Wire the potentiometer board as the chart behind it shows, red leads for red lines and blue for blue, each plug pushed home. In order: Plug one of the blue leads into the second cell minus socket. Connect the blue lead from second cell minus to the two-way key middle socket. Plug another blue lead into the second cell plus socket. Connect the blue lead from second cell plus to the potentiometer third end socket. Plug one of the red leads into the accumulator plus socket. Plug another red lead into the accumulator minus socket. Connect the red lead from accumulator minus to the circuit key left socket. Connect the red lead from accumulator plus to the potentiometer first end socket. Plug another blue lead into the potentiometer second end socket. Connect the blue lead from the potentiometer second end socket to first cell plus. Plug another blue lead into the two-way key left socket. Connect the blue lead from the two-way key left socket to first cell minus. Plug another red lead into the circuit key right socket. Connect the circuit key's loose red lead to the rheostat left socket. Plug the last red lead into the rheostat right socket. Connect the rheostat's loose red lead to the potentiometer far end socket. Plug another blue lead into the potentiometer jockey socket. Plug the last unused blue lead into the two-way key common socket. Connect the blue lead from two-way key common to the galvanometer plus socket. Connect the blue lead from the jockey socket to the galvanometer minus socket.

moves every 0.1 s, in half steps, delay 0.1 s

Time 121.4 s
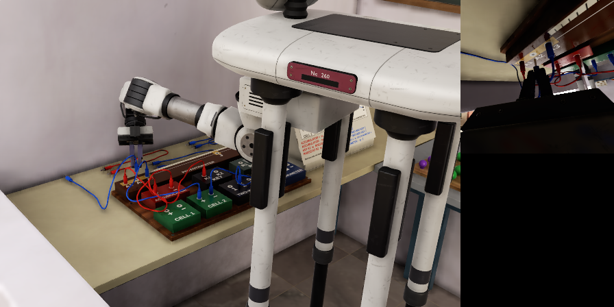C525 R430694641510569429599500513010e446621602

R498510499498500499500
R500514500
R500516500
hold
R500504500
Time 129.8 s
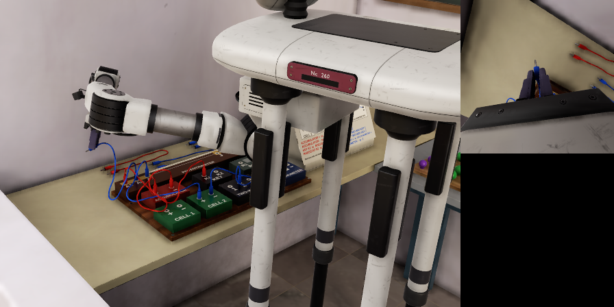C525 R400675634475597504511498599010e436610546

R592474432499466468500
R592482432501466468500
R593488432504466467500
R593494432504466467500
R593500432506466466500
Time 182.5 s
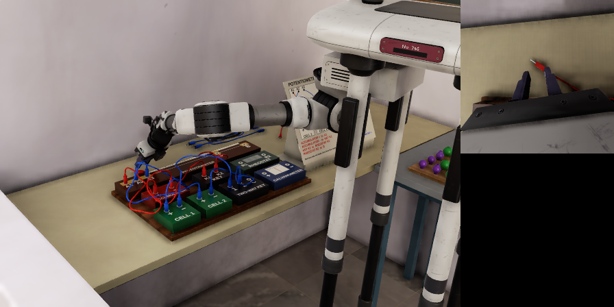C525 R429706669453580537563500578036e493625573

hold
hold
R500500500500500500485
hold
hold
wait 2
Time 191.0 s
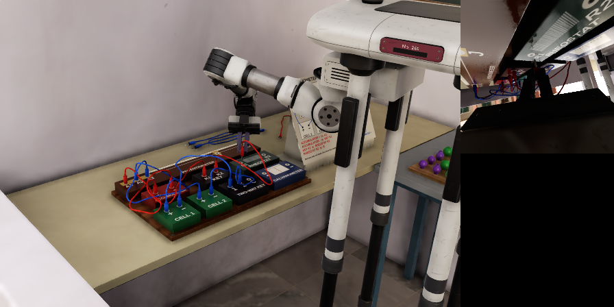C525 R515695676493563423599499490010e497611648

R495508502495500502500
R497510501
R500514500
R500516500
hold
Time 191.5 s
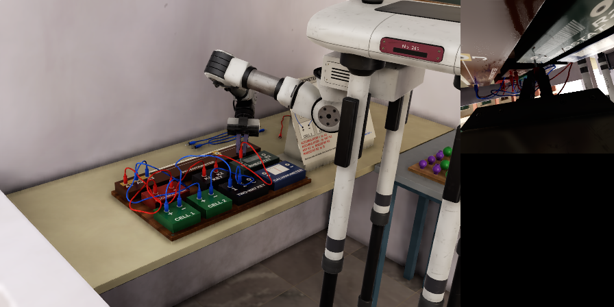C525 R514697677492561421599500490010e498614650

R500504500
hold
hold
R500512500
R500522500
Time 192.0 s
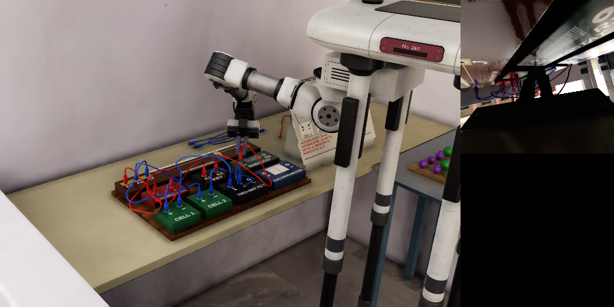C525 R514699677492561421599500490010e498614651

R500528500
R500528500
R500526500
hold
hold
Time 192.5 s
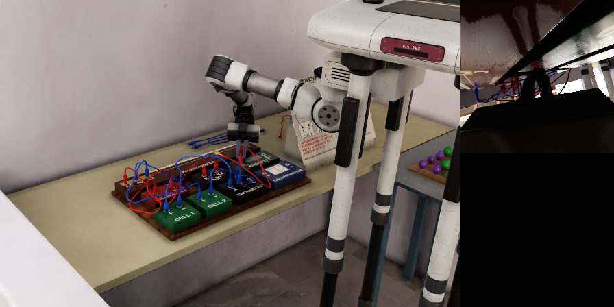C525 R514702677491559420599501490010e498618652

R500508500
R500500500504500500513
hold
hold
hold
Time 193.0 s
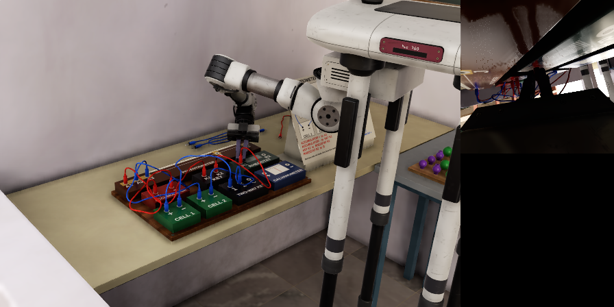C525 R514702677491560420599501489011e498617652

hold
hold
R501496503
R503480525
R504460551
R509440567e533466542
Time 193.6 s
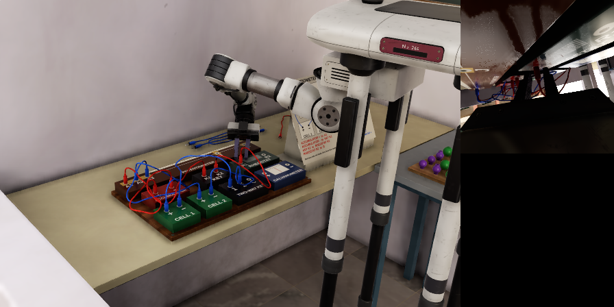C525 R514701679491561421599500490023e499616653

R514428571504502500500e541446543
R526430578523506496500e532440523
R539442583541510494500
R549460591548512492500
R555474598546512492519e507486503
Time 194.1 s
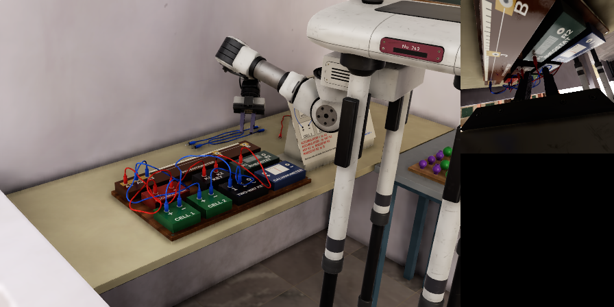C525 R520684699490572432599500486023e506604659

R560488602544510491500
R562498602540508491500
R562508602538508491500
R561516604536510490500
R562524602538510491500
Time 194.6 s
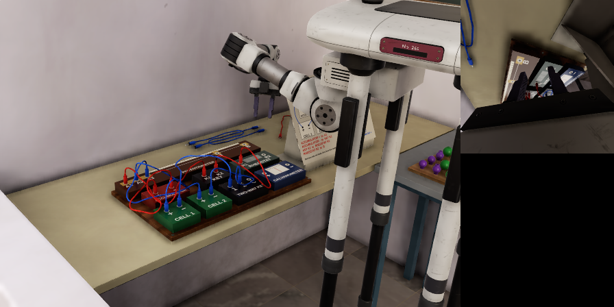C525 R535681726491593465597500476042e510603664

R563532601538508489500
R560544597542510486500
R555556593544510485500
R548572582549512482500
R540582569552512481500
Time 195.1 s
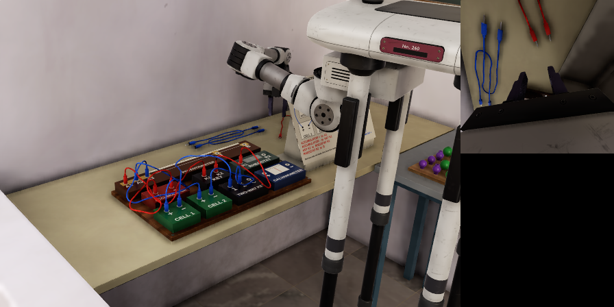C525 R551690752500600500594500467042e515612672

R525574541538510484500
R511558517520504493500
R503534503508502497500
hold
hold
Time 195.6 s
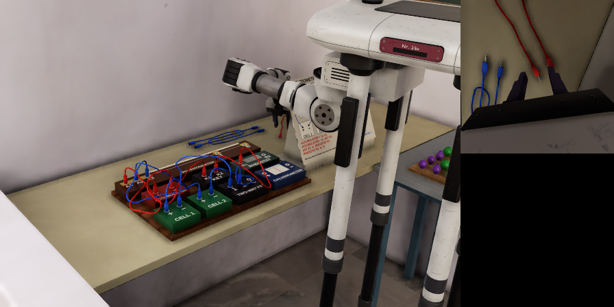C525 R557706762512596527592500460042e511624670

hold
hold
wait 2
R497514501499490502483
R492526503497480501500
R492534503497476501500
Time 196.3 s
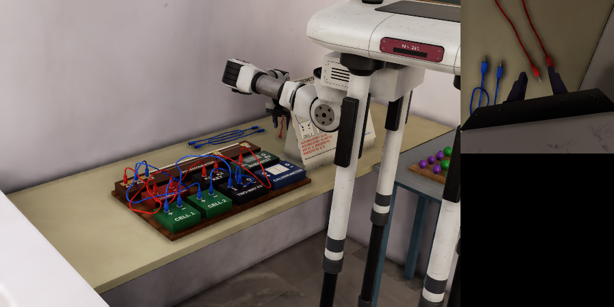C525 R556707762511596527593500462042e511624670

R495534502497476501500
R497530501498484499500
R496528500
R498520499500498500500
R500512500
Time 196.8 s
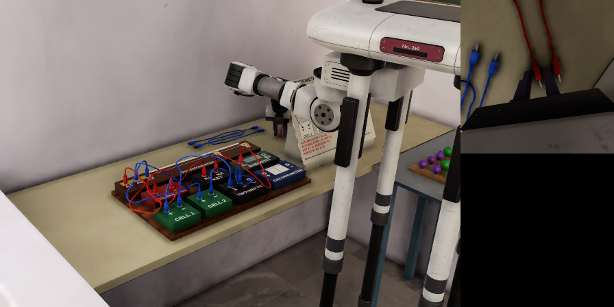C525 R555716763507596527597500478025e513628672

hold
hold
R502508501500500500475
hold
hold
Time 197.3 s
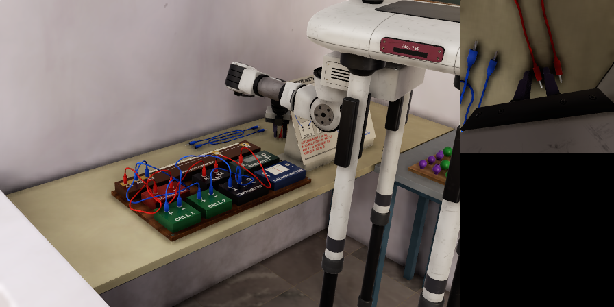C525 R555716763506596527598500478025e513628672

hold
hold
hold
hold
hold
R501474498499504497500
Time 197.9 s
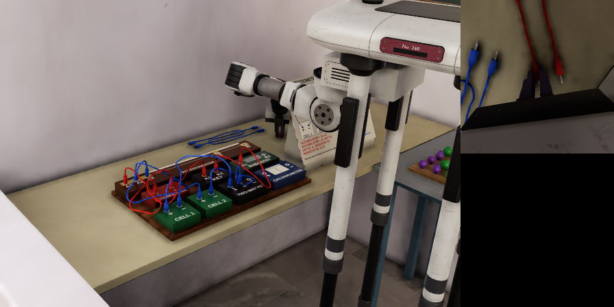C525 R554716763505596527598501478010e513628672

R494440493499508497500
R473412486500516500500
R453408472500524500500
R432422459500526500500
R418444452500526500500
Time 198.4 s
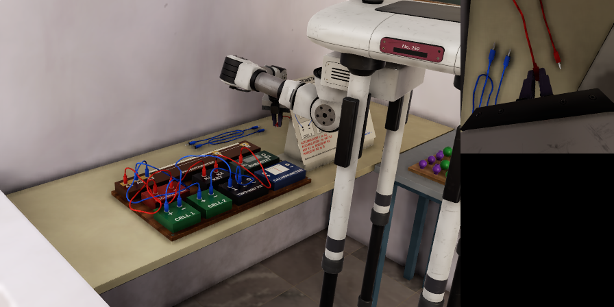C525 R550701759509596526595500468010e507620666

R409466446500524500500
R404484442498524499500
R404502442498522499500
R403518444500522500500
R408538448500524500500
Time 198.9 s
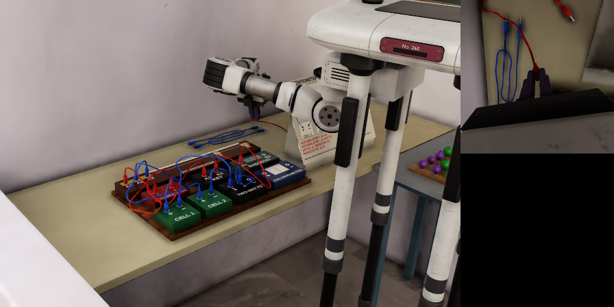C525 R528692746514596523586500449010e495618646

R416558451500526500500
R432578459500528500500
R448588468500526500500
R471580481500518500500
R488560493500510500500
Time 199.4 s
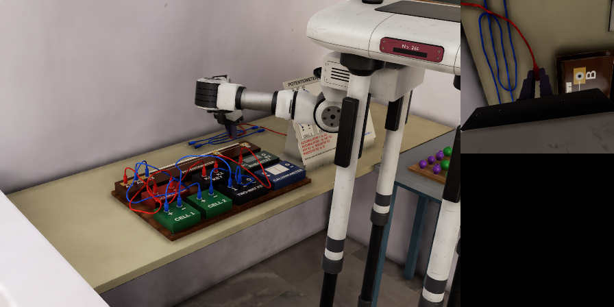C525 R507707734520596519572499430010e490631635

R496532499499504502500
R500510500499500502516
hold
R500504500500500500500
hold
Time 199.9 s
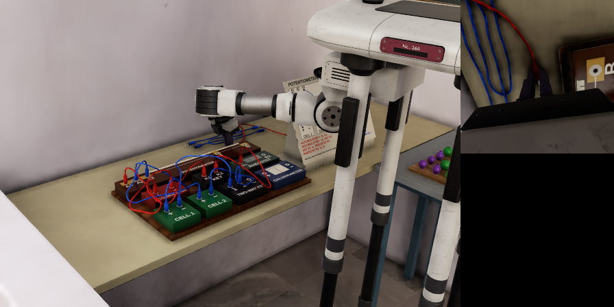C525 R505716732521596517567499426010e490635635

hold
hold
hold
hold
R499478504501492498500
R499454504503480499500
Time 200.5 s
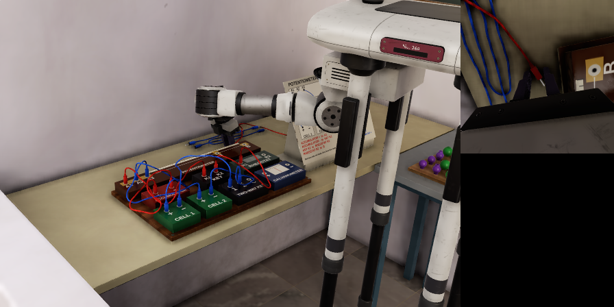C525 R505716731521596517567499426026e490635635

R500452504503460497500
R500468504506442496500
R499480504506432496500
R498484506506430496500
R500484506508430497500
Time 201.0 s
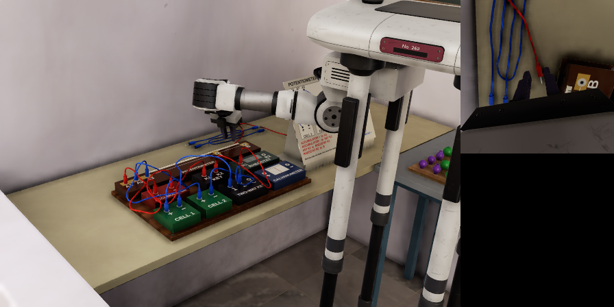C525 R504708733514595528591500458026e489627630

R500488504507430498500
R500488504509430499500
R500490506508430501500
R500492506506430500500
R500494504506430502500
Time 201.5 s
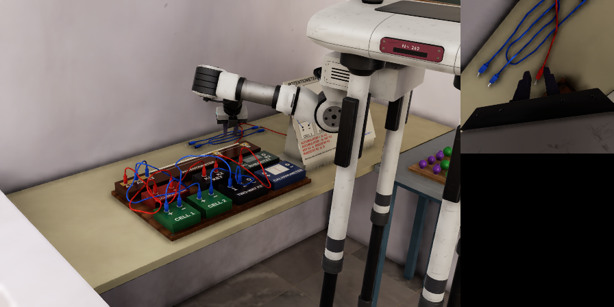C525 R504704734492592538598500521026e489617630

R500494504507430505500
R501494503507430505500
R501496503504430506500
R501498503504430506500
R503498503503430508500
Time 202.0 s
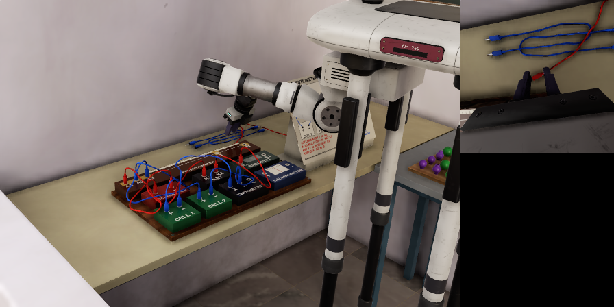C525 R504702735465589530566500575026e493616640

R503498503503430508500
R503500503501430509500
R502502501499430508500
R504502501499430508500
R504502500499430508500
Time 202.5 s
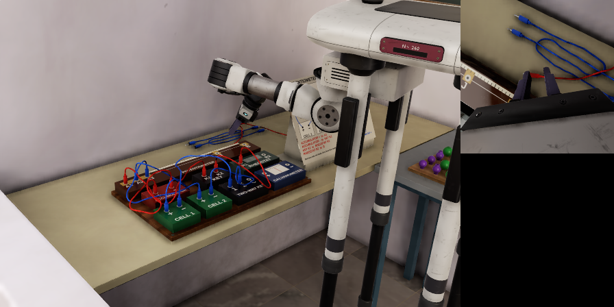C525 R505702736447585504508500600026e501621657

R504504500496432509500
R504504500495432509500
R504504500495432507500
R504506500495432507500
R504508500493432506500e557522552
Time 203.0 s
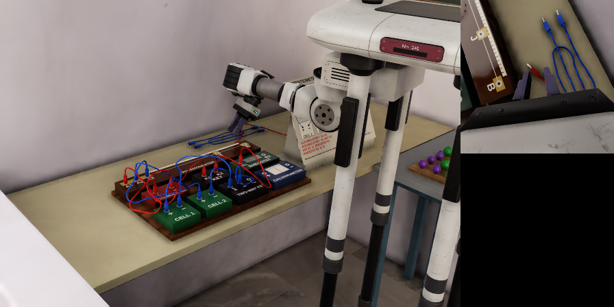C525 R506702736450580468447500585026e512629672

R504512500493434506516e562520551
R502514501496450505500
R500520500497470503500
R500516500497486501500
hold
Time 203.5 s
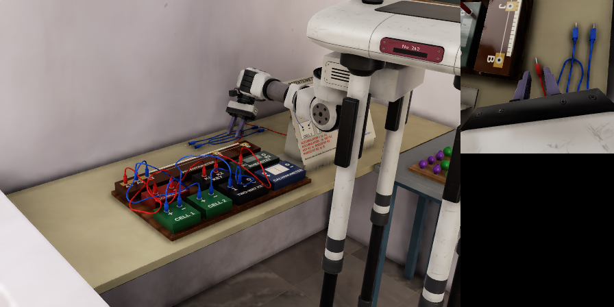C525 R507705736468577445414500550026e526636682

R500500500
hold
hold
hold
hold
R495510492500500500484
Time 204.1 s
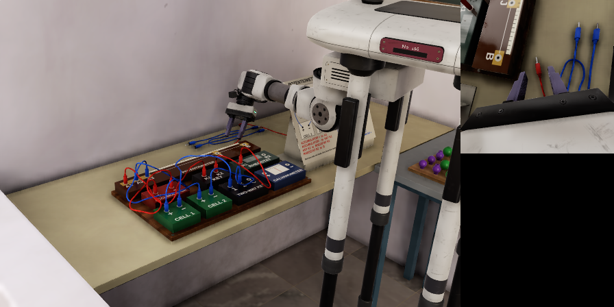C525 R507706736470576443412500547042e526637683

R491520484
R489528483
R492528488503500499500
R495526492
R498522495
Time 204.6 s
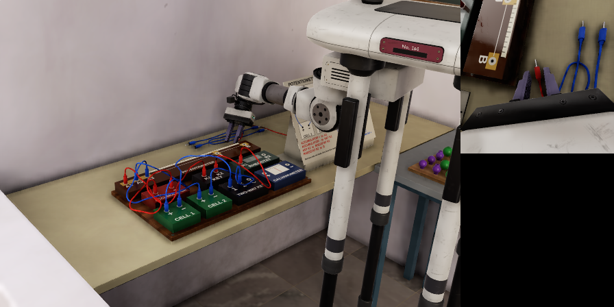C525 R505712733470577443412500547026e523638681

R499518497
R498510499
R500506500500502500474
hold
R500506500500500500500
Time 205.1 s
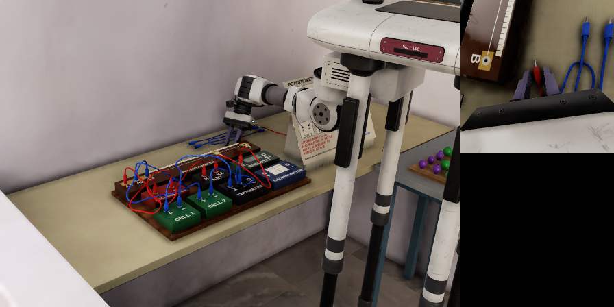C525 R505715732469577444412500547026e523640680

hold
R501506498
hold
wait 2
R501474498501500498500
R501440496506502496500e468448484
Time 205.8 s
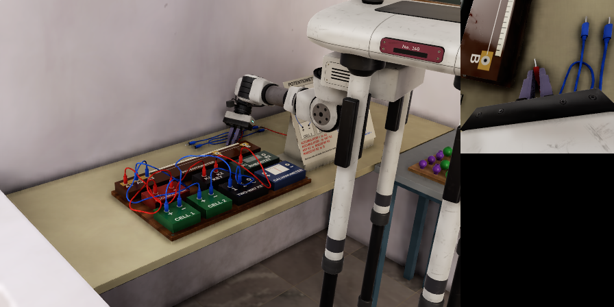C525 R504715732469577444412499547010e523640680

R503414493517506489500
R510408485528512483500e421404425
R517406478534514477500
R523410472538514474500
R528414466537514471500
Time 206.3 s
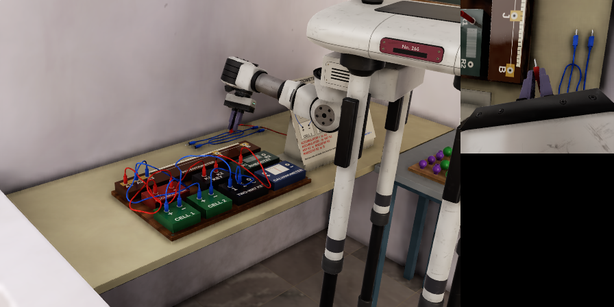C525 R506695729474589461416499554010e508620666

R533418457537514471500
R539428446537516469500
R547440439539516465500
R554456431541518460500
R558474426542520458500e462564347
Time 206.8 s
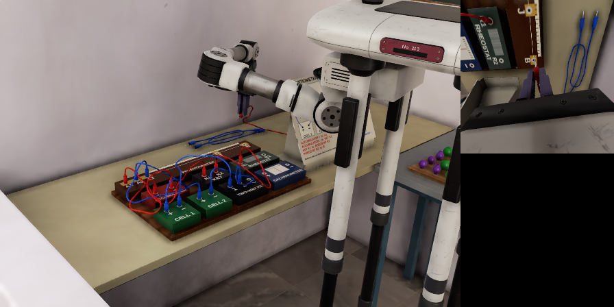C525 R516675717497600497425500566010e492610633

R555498427543520454500
R553520432542520452500
R546538445540520451500
R536552456537520452500
R526564471535518453500
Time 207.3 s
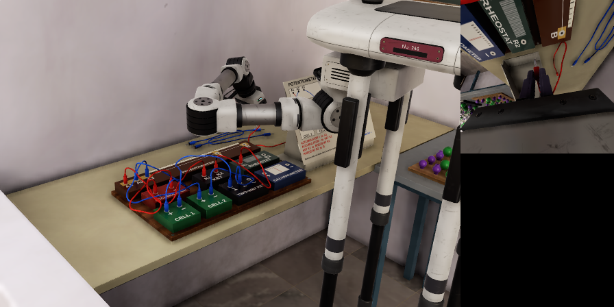C525 R531677699538588530438501579010e487636594

R517570483530516460500
R509564493518510475500
R503552497507504488500
R501530498
hold
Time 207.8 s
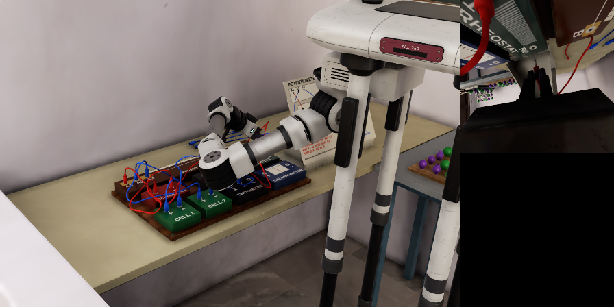C525 R535693694566564540448500585010e498665581

hold
hold
hold
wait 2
R501506503503500499500
R500512504504500495500
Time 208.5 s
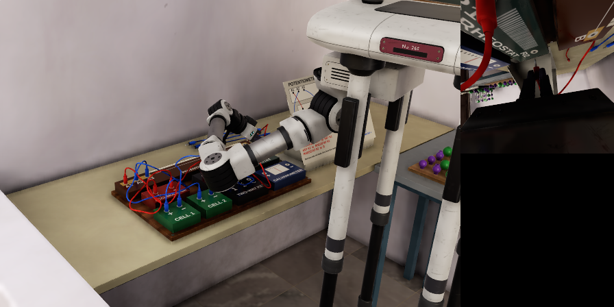C525 R535695694566564540448500585010e498666581

R501516503
R500516500e509518499
R500518500e509516499
R500516500e505510498
R500510500
